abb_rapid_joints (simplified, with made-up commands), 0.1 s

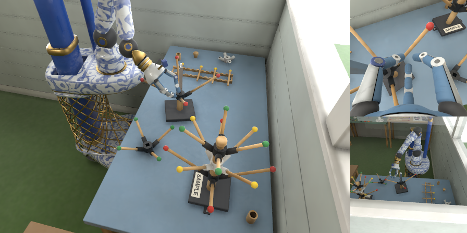R joints 1 14 -57 137 111 39 -3, 418 -309 184, 73 -28 -62, -63 -60 -48, 20, tips 0 -18 146, 16 10 146, -16 9 147. Torso joints 457. Base. Camera 469 -1070 819, -4 70 -71, 100 7 1
MoveAbsJ [0.8,13.7,-57.3,137.5,110.8,38.6,-2.8], v10, fine, tool0;
g_MoveTo 20.3;
Set_thumb [0.0,-18.1,146.1];
Set_index [15.5,9.5,146.1];
Set_middle [-16.0,8.7,146.8];
Set_torso [456.8];
Set_base [0.0,0.0,0.0];

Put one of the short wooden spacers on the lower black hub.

MoveAbsJ [-2.5,5.9,-58.8,136.3,92.7,30.8,-2.7], v400, fine, tool0;
g_MoveTo 20.7;
Set_thumb [0.0,-18.0,146.1];
Set_index [15.9,9.6,146.3];
Set_middle [-16.3,8.8,146.9];
Set_base [0.2,0.0,0.0];
